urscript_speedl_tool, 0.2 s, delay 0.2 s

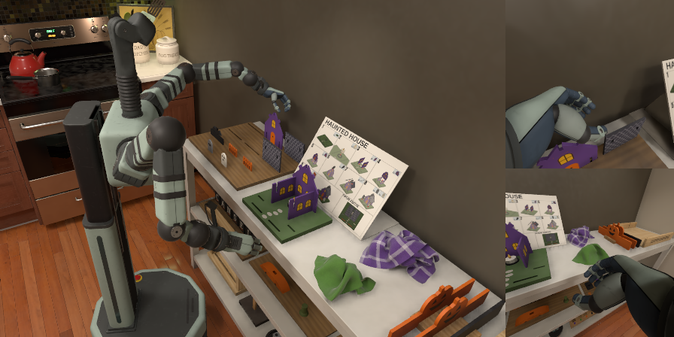R 8 804 853, 22 71 67, 95 0 -31, 34, tips 13 16 104, 18 62 105, 4 63 105, -10 64 103. L 156 725 1617, 36 70 -62, -86 0 -51, 34, tips 13 -16 105, 17 -62 105, 3 -63 105, -10 -63 102. Base. Camera 943, 2 54 84, 100 -3 0

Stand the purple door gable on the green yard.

speedl(in_tool([0.002, -0.001, 0.001, 0.00, 0.00, 0.00]), a=5) # right
rq_move(148) # right
set_thumb([0.000, 0.000, 0.000]) # right
set_index([0.000, 0.000, 0.000]) # right
set_middle([0.000, 0.000, 0.000]) # right
set_ring([0.000, 0.000, 0.000]) # right
speedl(in_tool([-0.151, 0.017, -0.026, 0.02, 0.00, -0.01]), a=5) # left
rq_move(147) # left
set_thumb([0.000, 0.000, 0.000]) # left
set_index([0.000, 0.000, 0.000]) # left
set_middle([0.000, 0.000, 0.000]) # left
set_ring([0.000, 0.000, 0.000]) # left
set_base([0.000, 0.000, 0.00])
